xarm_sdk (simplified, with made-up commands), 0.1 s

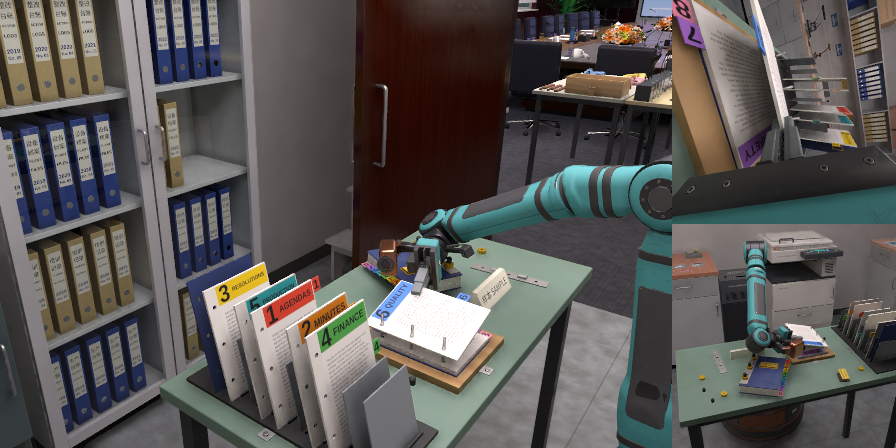R 507 189 87, -48 84 -27, -6 27 96, 4. Base. Camera -248 1011 695, 72 -58 -38, -62 -78 0
arm.set_servo_cartesian([506.8, 189.3, 87.1, 105.5, -4.3, -151.3])
arm.set_gripper_position(28)
base.move(0.0, 0.0, 0.0)

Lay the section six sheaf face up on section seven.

arm.set_servo_cartesian([506.7, 189.6, 81.0, 106.1, -4.4, -151.3])
arm.set_gripper_position(0)
base.move(0.0, -0.1, 0.0)
